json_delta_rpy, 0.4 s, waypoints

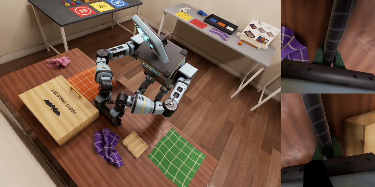R 636 -76 39, 18 -1 -98, 98 -2 19, 23. L 638 68 30, 19 -1 -98, -98 2 -19, 23. Base. Camera 1048 412 1005, -58 -29 -76, -63 75 19

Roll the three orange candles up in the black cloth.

{"right": {"position": {"x": -6.3, "y": 0.8, "z": -6.4}, "rotation": {"roll": 0.3, "pitch": -10.1, "yaw": 0.2}, "grip": 0.16}, "left": {"position": {"x": -4.6, "y": 0.6, "z": -2.9}, "rotation": {"roll": 0.0, "pitch": -10.1, "yaw": 0.2}, "grip": 0.16}, "base": {"forward": 0.1, "left": -0.3, "turn_left": 0.0}}
